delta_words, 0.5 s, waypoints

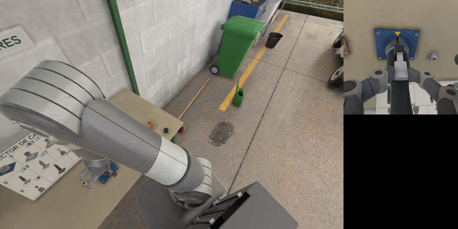R -385 801 246, -34 93 12, -57 -10 -82, 15, tips 0 -20 174, 30 95 176, 0 18 176, -30 95 176. Base. Camera 942, 0 80 60, 100 0 0

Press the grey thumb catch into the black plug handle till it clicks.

R down 24 near 1 tipaway 1 tipright 1 close 15t500532484i500500500m500453471r500500500 B500500500
